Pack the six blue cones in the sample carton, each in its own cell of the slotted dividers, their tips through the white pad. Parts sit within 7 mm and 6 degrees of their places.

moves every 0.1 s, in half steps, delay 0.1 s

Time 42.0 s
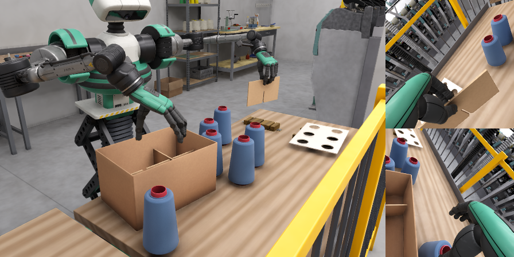C521 R477574434500600500600499502089t515495624i521599625m504599625r487600621l472600605e378544463 L579579602503600495454506588000t516461624i521446626m504447625r488450622l472449610e501542675

L429484419498516501500
L429488419498516501500
L429490419498516501500
L429492419498516501500
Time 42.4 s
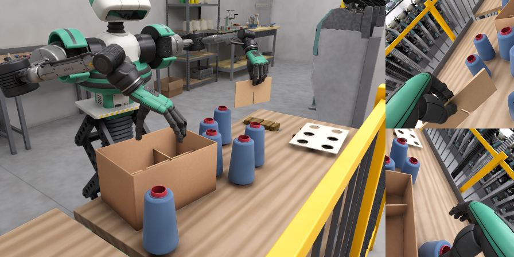C521 R477574434501600500600499502089t515495624i521599625m504599625r487600621l472600605e378544463 L563576584502600494465506593000t516460624i521445626m504447625r487450621l472450610e502542674

L428492420498516501500
L429490419498518501500
L429490419498518501500
L429490419498516501500
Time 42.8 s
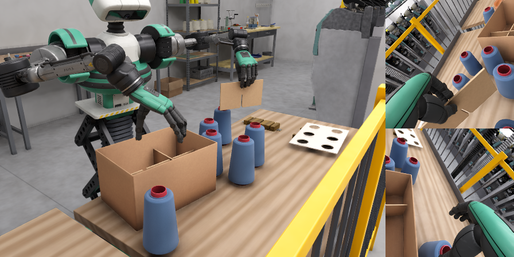C521 R477574434501600500600499502089t515495624i521599625m504599625r487600621l472600605e378544463 L547574566500600493477507597000t516460624i521445626m504447625r487450621l472449610e508541670

L429490419500516500500
L429490419500516500500
L428490420498516501500
L428492420498516501500
